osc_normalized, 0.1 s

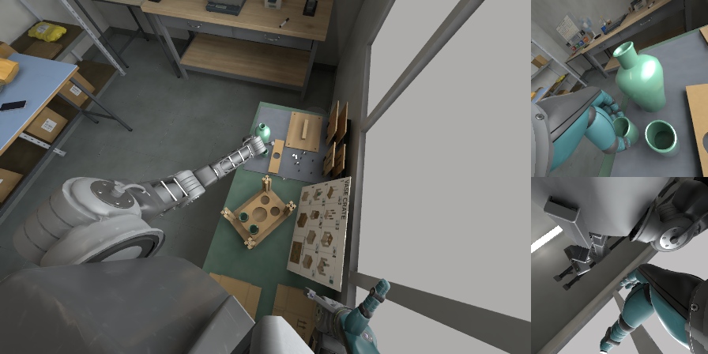R 255 -161 636, 67 20 72, -68 -23 70, 96, tips 15 -12 123, 21 106 124, 4 106 125, -13 107 122. L 514 456 61, 0 0 -100, -35 -94 0, 36, tips 15 -22 124, 24 -74 125, 6 -74 125, -10 -41 58. Base. Head 45 69. Camera 200 39 943, 26 26 -93, 71 -71 0

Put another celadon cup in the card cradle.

[0.000, 0.000, 0.000, 0.000, 0.000, 0.000, -1.00, 0.000, 0.000, 0.000, 0.000, 0.000, 0.000, 0.000, 0.000, 0.000, 0.000, 0.000, 0.000, -0.002, -0.010, 0.143, 0.000, 0.000, 0.000, 0.55, 0.000, 0.000, 0.000, 0.000, 0.000, 0.000, 0.000, 0.000, 0.000, 0.000, 0.000, 0.000, 0.000, 0.000, 0.000, 0.000, 0.000]
